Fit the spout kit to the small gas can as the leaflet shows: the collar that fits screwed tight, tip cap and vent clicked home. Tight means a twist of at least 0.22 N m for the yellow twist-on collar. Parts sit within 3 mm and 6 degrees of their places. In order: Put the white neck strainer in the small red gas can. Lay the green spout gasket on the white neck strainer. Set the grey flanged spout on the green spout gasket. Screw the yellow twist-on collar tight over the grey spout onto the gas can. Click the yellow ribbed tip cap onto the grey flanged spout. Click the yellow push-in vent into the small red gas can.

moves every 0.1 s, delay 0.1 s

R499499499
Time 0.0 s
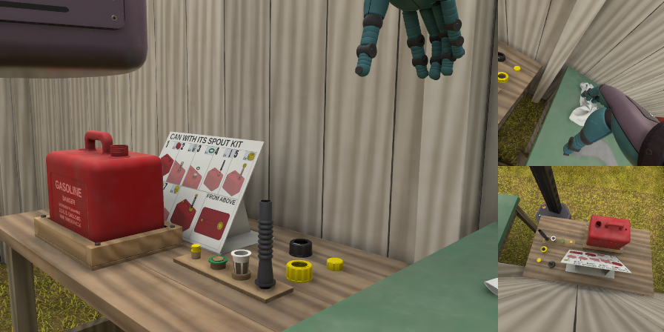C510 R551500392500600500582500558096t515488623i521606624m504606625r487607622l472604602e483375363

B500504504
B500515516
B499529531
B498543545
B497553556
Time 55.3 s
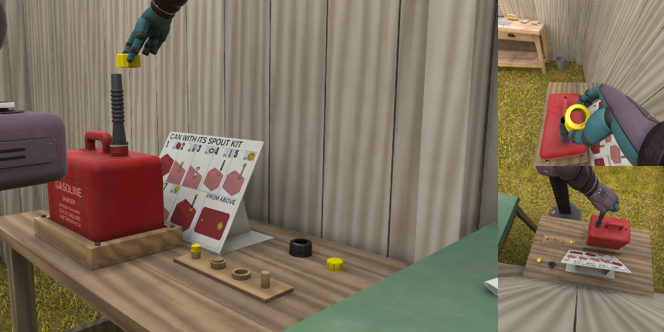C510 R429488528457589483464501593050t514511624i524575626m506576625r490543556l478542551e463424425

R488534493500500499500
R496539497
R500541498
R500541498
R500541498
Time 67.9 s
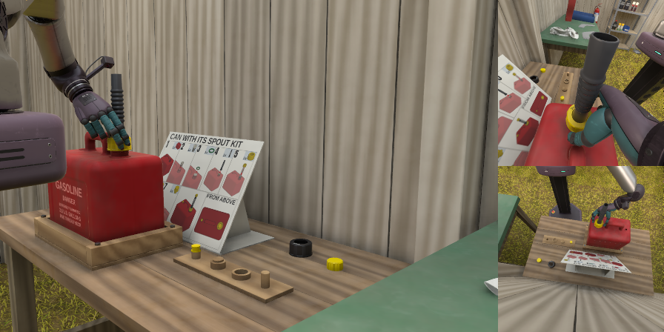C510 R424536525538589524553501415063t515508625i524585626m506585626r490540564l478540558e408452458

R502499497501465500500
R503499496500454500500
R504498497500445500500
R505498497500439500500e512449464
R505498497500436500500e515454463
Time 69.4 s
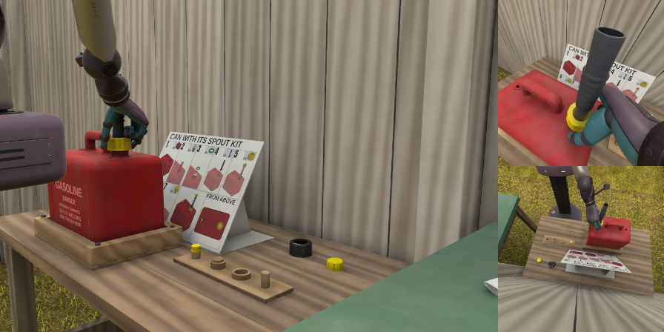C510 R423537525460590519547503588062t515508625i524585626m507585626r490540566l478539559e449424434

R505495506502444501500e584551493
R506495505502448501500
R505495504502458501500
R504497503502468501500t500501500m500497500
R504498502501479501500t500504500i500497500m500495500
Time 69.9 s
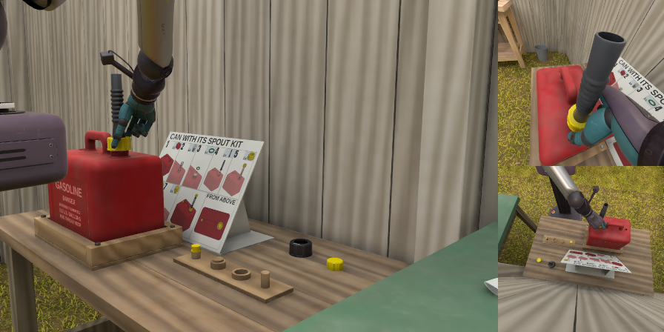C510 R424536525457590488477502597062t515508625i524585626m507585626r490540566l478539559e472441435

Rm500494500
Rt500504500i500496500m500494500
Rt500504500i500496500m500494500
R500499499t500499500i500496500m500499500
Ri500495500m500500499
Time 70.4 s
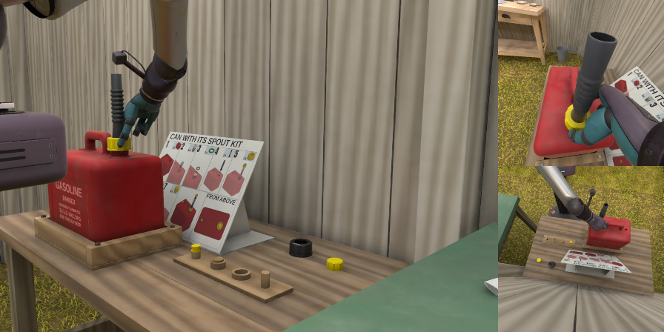C510 R424536526459589483464502593054t515510625i524579626m507580626r490540566l478539559e474445436

Ri500494500
Rt500502500i500499500m500497499
Rt501509499i499496499m500494499r500501498l501500499
Rt501516498i499493498m500491498r500500497l501500497
Rt501518498i499491498m499490498
Rt501518498i499490499m499489498r500500497
Rr500500497l501501498
Rl501501498
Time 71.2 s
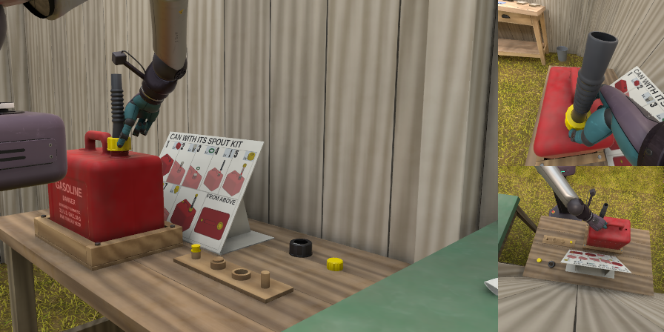C510 R424536526459589483464502593050t515513624i524577626m506578625r490540562l479540556e474445436

Rr500500497l500501498
hold
Rr500501497l500500498
hold
R500499498500502500500r500501498l500501498
R500499498500509500500
R501499497500519500500
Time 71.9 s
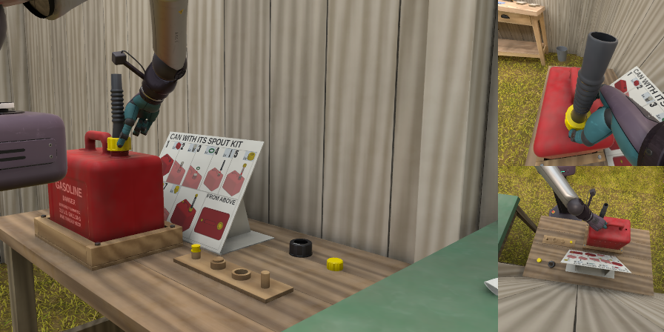C510 R424536526458589484466501594050t515513624i523577626m506578625r490541558l478541552e474444436

R501499497500531500500t501518497r500501499l500500499
R500499496500541500500
R499500495500551500500
R499500494500555500500r500501499
R499500494500553499500
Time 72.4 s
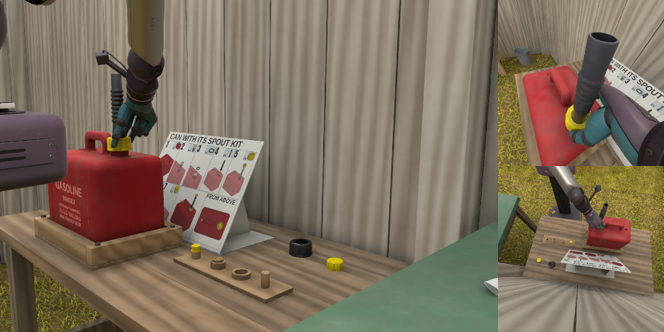C510 R424536526455589509523502597050t513512624i523576626m506577625r490542556l478541551e460429433

R500500495500548499500e403468512
R499500495500544499500e401479511
R499499496501540499500e404490509
R498498497501538499500e415497506
R498498498501536499500e444503505
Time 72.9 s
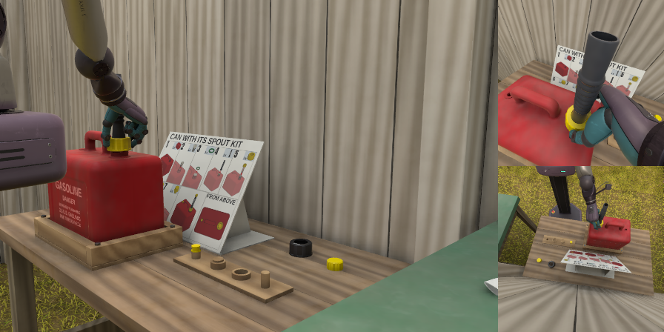C510 R425536525469589534576501565050t514512624i523576626m506577625r490542556l478541551e423420436

R498498499500540500500e473508508
R497499498500548500500
R495500497499557500500
R493501497499561500500
R492501497499563500500t504519498
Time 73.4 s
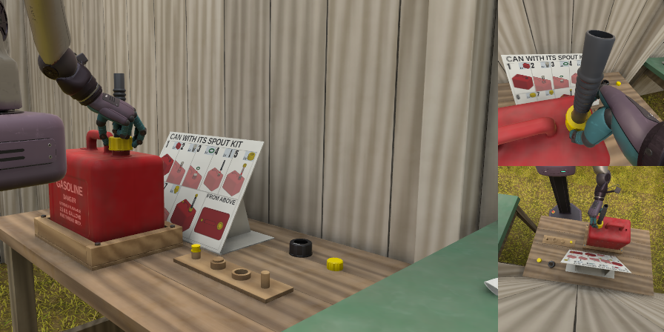C510 R425536526498589546600501501050t513512624i523576626m506577626r490542556l478541551e413426441

R492501498499563501500
R493500499499561501500
R493500501500556501500
R495500501500548500500
R496500502500538500500
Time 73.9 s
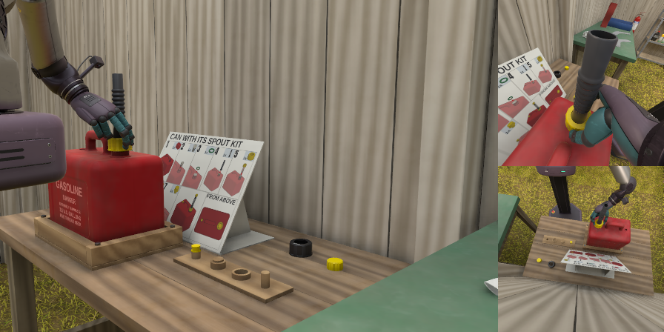C510 R424536525532589532568501427050t514512624i523576626m506577626r490542556l478541551e408445455

R497500501500526500500t501509500i500496500m500495499
Rt500499500i500499500m500499500
Rt500497500i500502500m500502500
Rt500496500i500504500m500504500
Rt501494500i500509500m500508500r500499502l500499501
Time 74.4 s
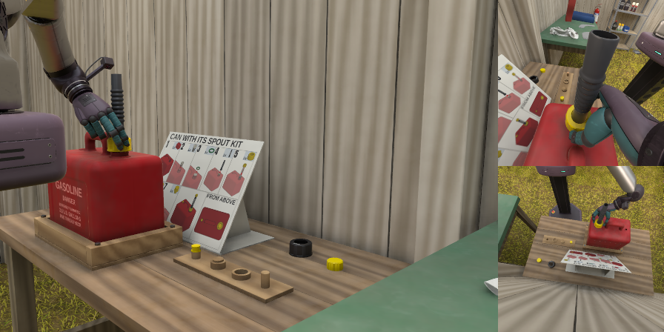C510 R424536525539589523550501413055t514510624i523579626m506580626r490542556l478541551e408454459

R500499500t501497500i500508499m500507499r500497503l500499504
Rt501500500i500504499m500504499r500498506l500499503
Rr500499504l501499505
R501499499500497500500m500499500r500500503l501500503
R501499498500490500500r500500502l500500503
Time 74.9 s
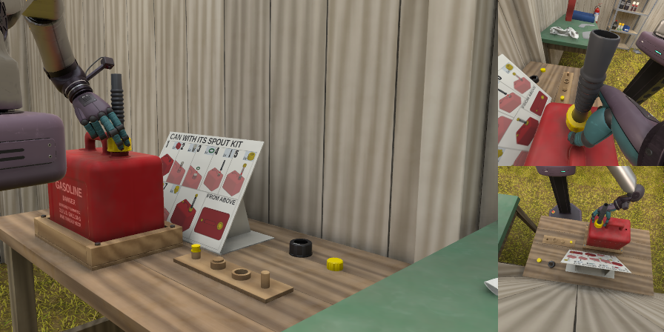C510 R424536525539589524551501414063t515508624i524586625m506586625r490540562l478540556e408454459

R501499498500480500500t501500500r500500502l500500502
R501499496500470500500r500500502e497465482
R502499497500459500500r500500502e499455475
R504499496500448500500t499500500r500500502l501500501
R505498497500440500500
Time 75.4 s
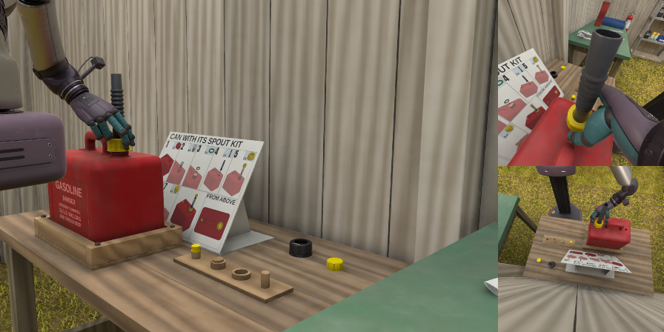C510 R424537525525589538583501444062t516509624i524586625m506585625r490540565l478540558e408440451

R505498497500436500500t499500500r500500501
R504498497500435500500l500499501e517458465
R503499498500434500500e518466469
R503499498500439500500e513475475
R502500497499447501500
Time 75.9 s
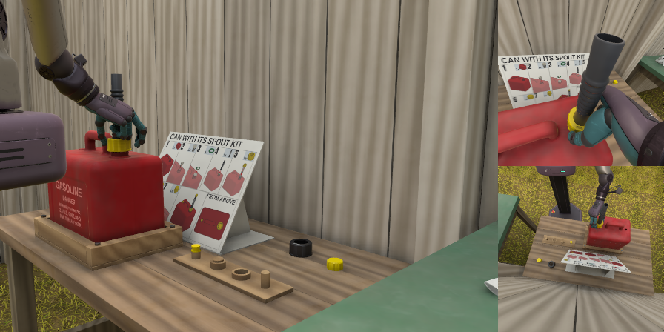C510 R425536526486589544595500531062t515508624i524586625m506585625r490540566l479539560e415423438

R502501496498455501500e532491490
R503502497498459500500e560497494
R503500499499458500500
R503499502500456501500
R503497503501452501500
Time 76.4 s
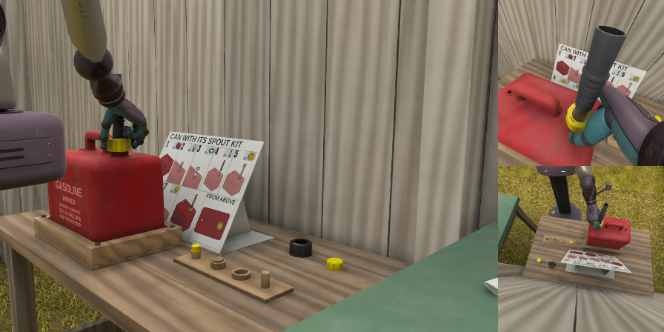C510 R424537525463590523558502582062t515508624i524586625m506585625r490540566l479539560e438422435

R503496505501446501500
R504495505502444501500
R506494506502446501500e572552496
R506495504502454502500e548548503
R505496503502464502500
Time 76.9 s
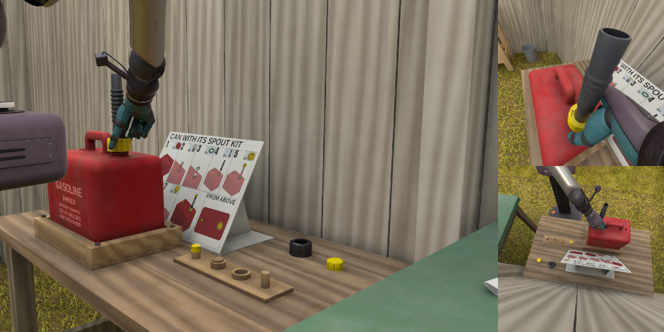C510 R423537525457590492486503599062t515508624i524586625m506585625r490540566l479539560e470438434

R504498502501475502500t500505500i500494500m501495500
R503499501501485501500
Rt500505500m500495500
Rt500504500i500495500m500495500
Rt500499500i500495500m500495500
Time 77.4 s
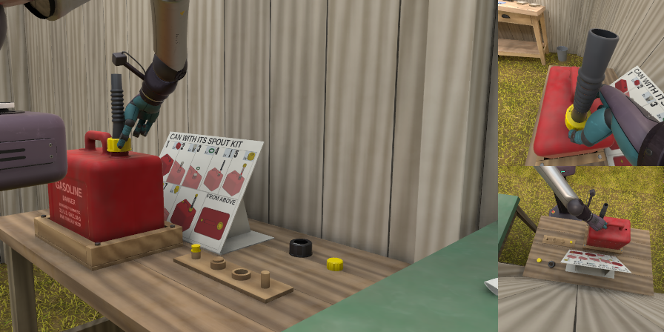C510 R424537525459589482464501593053t515512624i524580625m506580625r490540566l479539560e474445436

Rt500502500i500499500m500499500
R500499499t500509499i500497500m500497499r500501499l500500498
Rt501517498i499495499m500495498r500500497l501500497
Rt501519497i499492499m500493498
Rt501519497i499491499m500491498r500500497l501501497
Rr500500497
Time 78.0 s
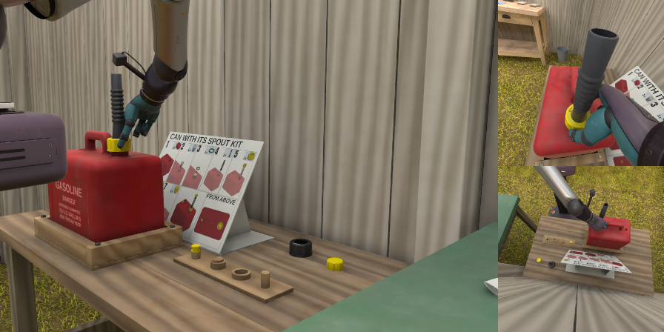C510 R424537526458589483464501593050t515513624i524578625m507578625r490540561l479540555e474445436

Rl501500498
Rr500500497l500500498
hold
R500498499500501500500r500500497l500500498
R500498499500507500500
R500499498500514500500r499501498l500501498
R500499497500526500500
R500499497500537500500
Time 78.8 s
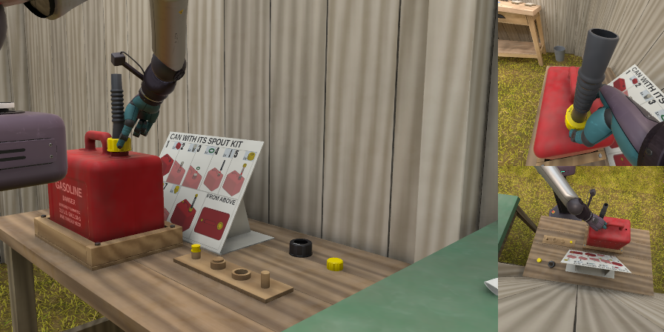C510 R424537526457589486472502596050t515513624i524578625m507578625r490540557l479540552e473442434

R499499496500548500500t502519498r500501499l500501499
R499500495500555500500
R499500494501555499500
R499500495501550499500t504520498m499493499r500502499
R499499496501545499500e399474512
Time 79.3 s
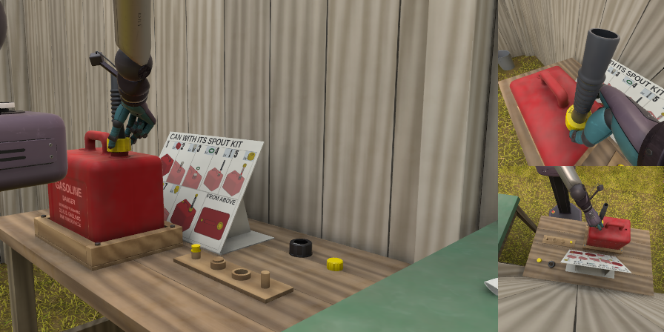C510 R424537525459589519545502589050t514513624i523577625m506578625r490542556l478541551e448424434

R499499497500541499500e400485510
R498499498500539499500
R498498499501537499500e431501505
R497498499501538499500e464506506
R497499499501545499500e485512512
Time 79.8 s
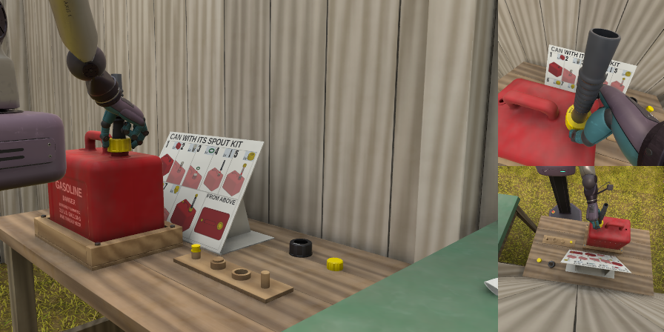C510 R424536525473589537582501557050t514513624i523578625m506578625r490543556l478541551e417421436

R496500498499554500500
R495501497499560500500
R493502497499563500500
R492502498499564500500
R492501499499563500500
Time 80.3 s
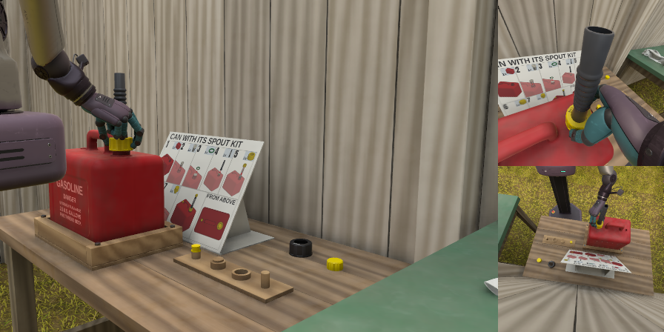C510 R425536526507589546598501482050t515513624i523578625m505578625r490543556l478541551e411432446

R493501500499558501500
R495501500500551501500
R496500501500542500500
R498500501500531500500t502512498i500493499m500493498e496540519
R499500500500519500500t501504500i500498500m500498500
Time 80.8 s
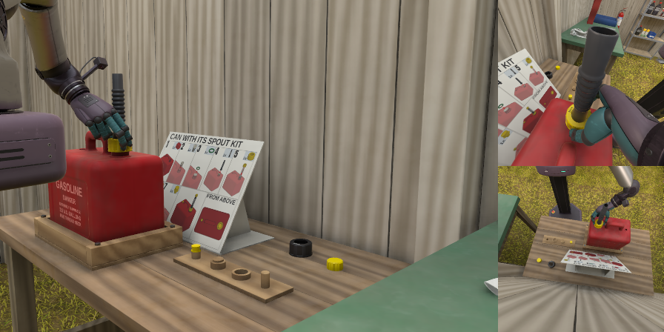C510 R424537525536589528560501420050t514514625i523579625m506579625r490543556l478541551e408451458

Rt500499500i500501500m500501500
R500499500t500497500i500503500m500503500
R500499500t501495500i500505500m500505500
Rt501495500i500506500m500506500r500499502l501498503
Ri500503500m500504500r500498506l500498505
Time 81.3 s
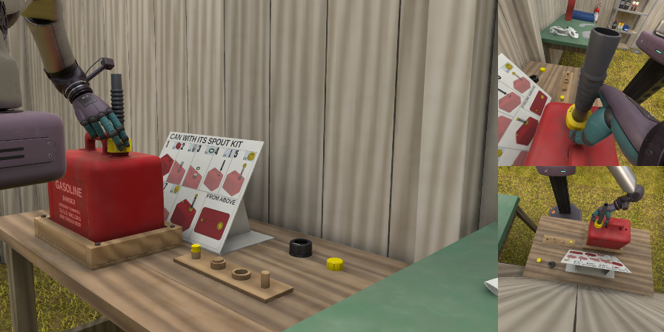C510 R424537525539589523550501413059t514510624i524583625m506583626r490543556l478541551e408454459

Rm501501500r500498504l500499504
R500499499500499500500r500497504l500500502
R500499499500493500500r500499505l501500502
R501499498500484500500t500498500
R501499497500473500500l500500502
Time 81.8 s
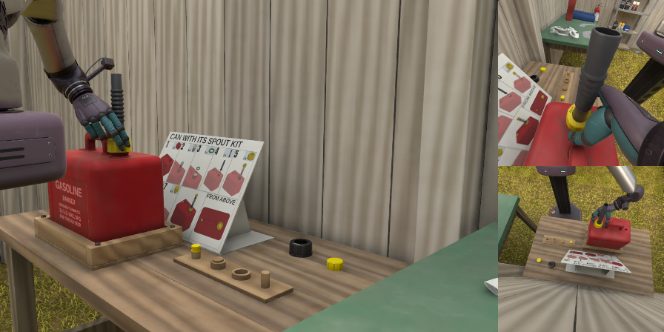C510 R424537525538589525553501415062t515509625i524585625m507586626r490540563l479539556e408452458

R502499496500463500500r500500502l500500502
R502499496500452500500r500500501
R504499497500443500500l500500502e506448466
R505499497500437500500
R505498497500434500500
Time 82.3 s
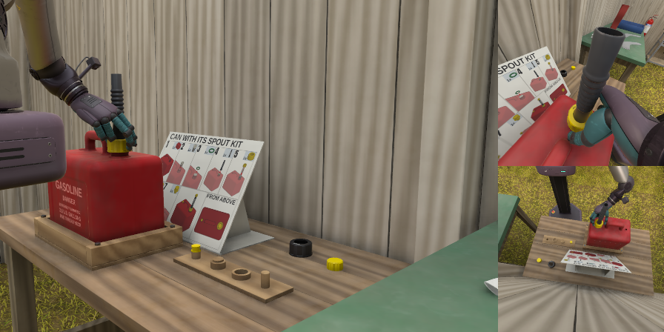C510 R424537526513589544595501469063t515507625i524585625m507586626r490540566l478539559e410433447

R504498497500434500500t500501500
R503499497500436500500l501500500e517470473
R502500497499443500500
R502501496499451500500
R502502496498458500500e548495492
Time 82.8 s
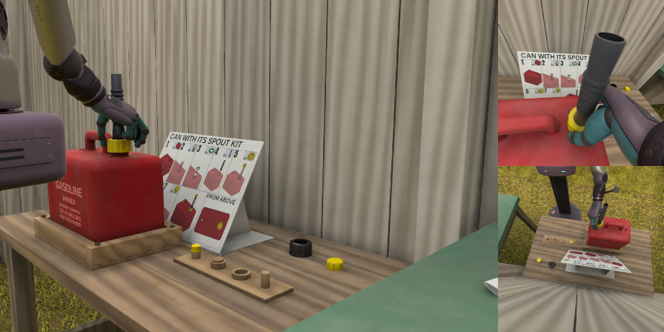C510 R424536526478589541589501546063t515508625i524585625m507586626r490540566l479539560e418421437

R503502497499459500500e574502493
R503500499499457501500
R503498501500454501500
R503497502501448501500
R503496503501443501500
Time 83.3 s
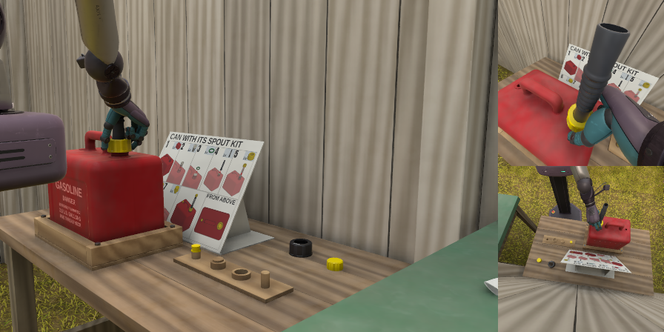C510 R423538525460590518545503589063t515508625i524585625m507586626r490540566l479539559e450425435

R505495504502444501500
R506495504502449501500e558551500
R505497502502459501500
R504498501501469501500t500504500i500495500m500495500
R503499500501481501500
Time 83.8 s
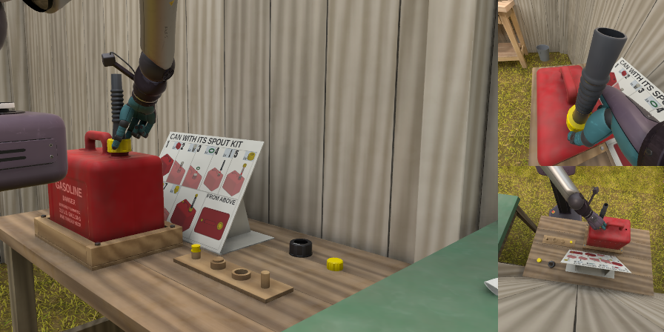C510 R424537526458589486472502596061t515509625i524584625m507585626r490540566l479539559e474443435

Rt500504500i500495500m500495500
Rt500499500i500495500m500494500
R501499499500499500500i500495500
R500499499i500495500m500498500
Rt500506500i500498500m500497499
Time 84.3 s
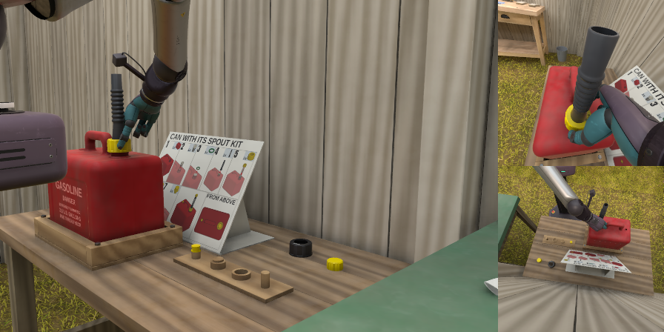C510 R425537526458589483464501593054t515510625i524578626m507578626r490540566l479539559e475446436

Rt500513499i499496499m499495498r500500497l500500498
Rt501519498i499493499m499492498
Ri499492499r500500497l501500497
Rt501518498i500490499m500490498r500500497
Rr500500497l501500498
Rr500500497l500500498
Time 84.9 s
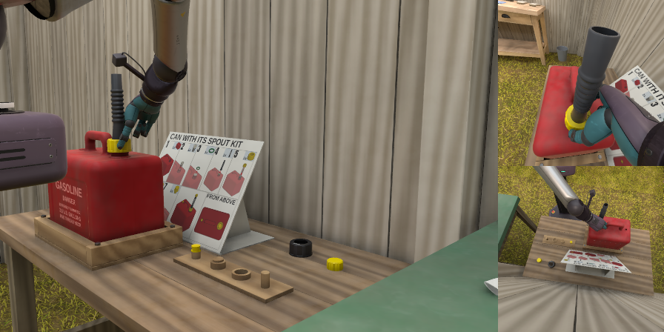C510 R424537526459589482464502593050t515512625i524577625m506577625r491540561l479540555e475446436

Rr500500497l500500498
hold
R500499498500504500500r500501497l500501498
R500499498500511500500
R500499497500521500500
R500499496500532500500r499501499l500501498
R500499495500543500500
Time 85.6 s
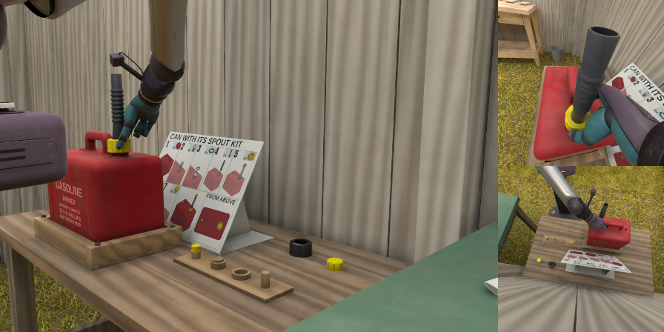C510 R424537526456589488478502597050t515512625i524576625m506577625r491540557l479541553e473441434

R499500494500552500500
R499500494501556499500r500502499
R499500495501552499500
R499500495501547499500e401470513
R499500496500543499500t503519498i498492499e400482511
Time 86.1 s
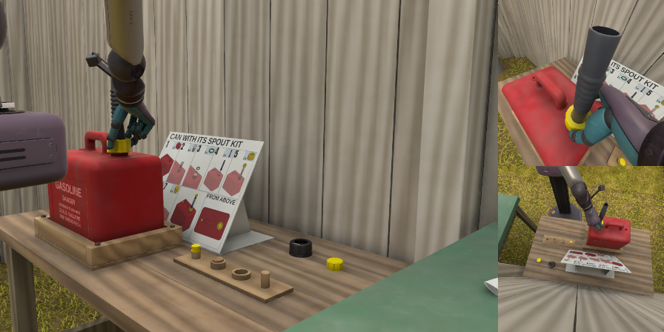C510 R424537525459589519546502589050t514512625i524576625m506577625r490543556l478541551e444423435

R498499497500540499500e403491508
R498498498501538499500e419498506
R497498499501536499500e450503506
R497499499501542499500e476509510
R496499498500550500500
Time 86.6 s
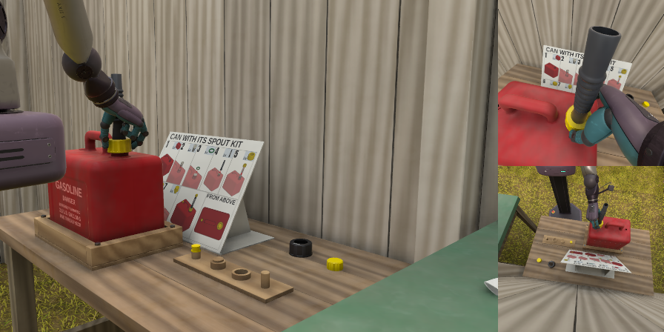C510 R425537525476589539586501551050t514512625i523576626m506577625r490543556l478541551e416421437

R495500497499558500500
R493501497499562500500
R492501498499563500500
R492501499499563501500
R492501500499560501500
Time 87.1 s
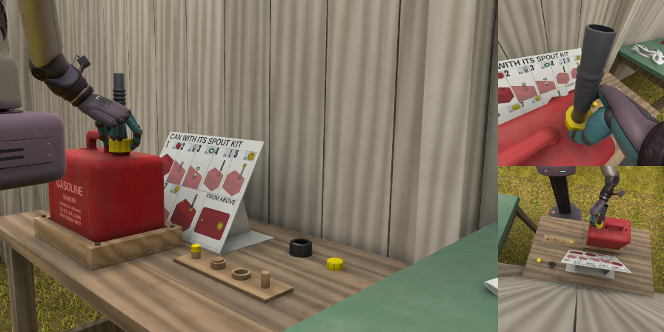C510 R425537525512589544596501471050t514512625i523577626m506577625r490543556l478541551e410434448

R493501501499555501500t504519497i500491498
R495500501499546500500
R496500501500536500500t504516498m500491498
R498500501500523500500t501507500i499496500m500496500
R499499501501512500500t499499500i499500500m499500500
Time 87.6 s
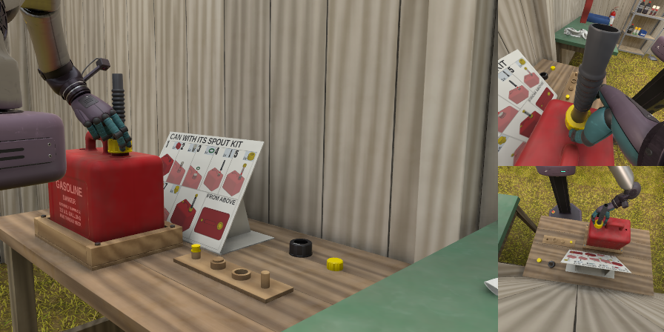C510 R424537525538589525553501415050t515513624i524577625m506578626r490543556l478541551e409453458

Rt499497500i499502500m500502500
Rt500495500i500504500m500504499
Rt501494500i500508500m501507499r500498502l500499502
Rr500498506l500498505
Rt501495500i501504500m500503500r500500505l500499504
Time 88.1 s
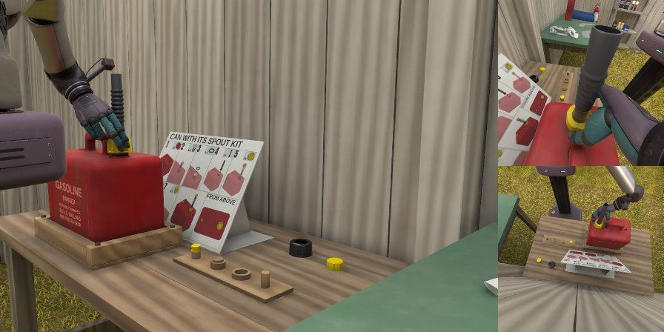C510 R424537525539589524550501413060t515509625i523584626m506584625r490542557l478541552e409454459

Rt500495499i501500499r500499503
R500500499500495500500i500499500m500499500r500500502l500500502e495496498
R500500498500488500500i500499500r500500502e494488495
R500500498500478500500r500500502
R500500497500468500500t498496500r500500502l501500502
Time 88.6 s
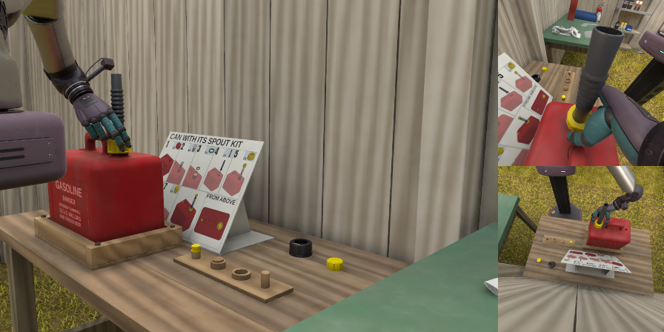C510 R424537525537589527556502417063t517507624i524585625m506586625r490541563l478540557e408450457

R501500497500455500500t497496500r500500502
R502499497500445500500t496495500r500500502
R503499497499438500500l500500501e509448465
R504499497499435499500r500499501
R504499497500434499500t500501500l500499501
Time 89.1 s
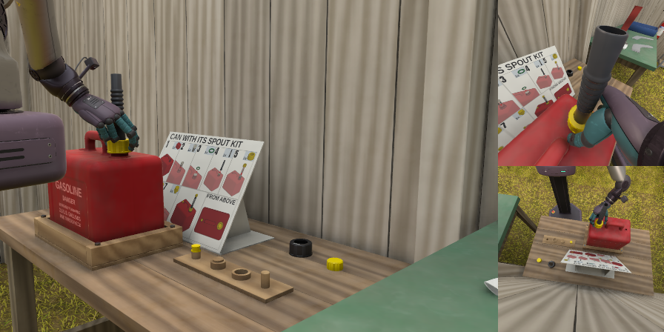C510 R425537526512589544596502471067t514504624i524585625m506585625r490541565l479540559e411431445

R503499497500434500500t501505500
R502499497499439500500e514476477
R501500496499448500500
R501502495498455500500e538492491
R502502495498458500500e567499493
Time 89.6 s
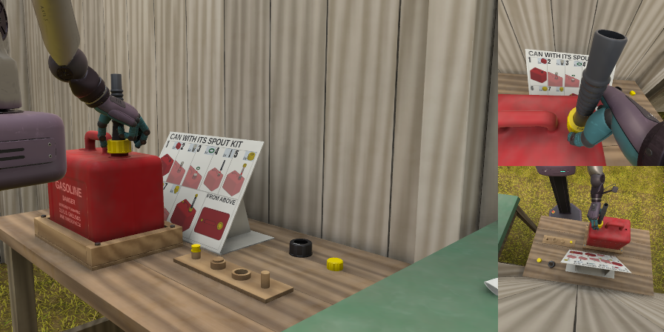C510 R424537526476589539585500552063t515507624i524585625m506585625r490540566l479539559e419421437

R502501498499457501500e590506492
R502498500500455501500
R501497502500450501500
R501497503501444501500
R503496503501442501500e591552489
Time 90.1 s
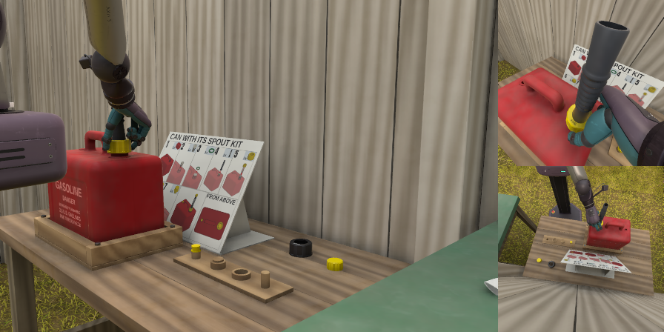C510 R423538525458590514537503593063t515508624i524585625m506585625r490540566l479539559e456428435

R505496503502446501500
R505496502502455501500
R503498501502465501500
R502499500501476501500t500505500i500495500m500495500
R501499499
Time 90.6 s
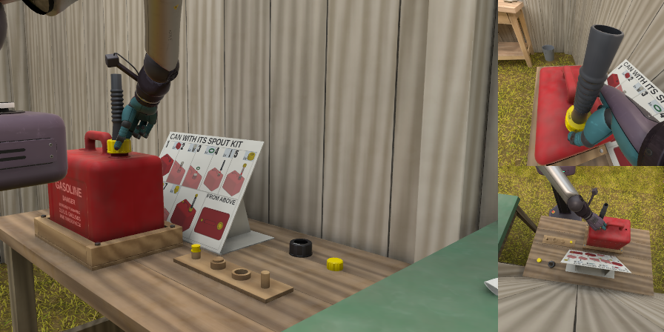C510 R424537526457589486472501596062t515508624i524585625m506585625r490540566l479539559e475445435

Rt500505500i500495500m500495500
R501499498500498500500t500499500i500495500m500495500
Rt500499500i500495500m500495500
R500499499i500499500m500495500
Rt500507500i500498500m500498500
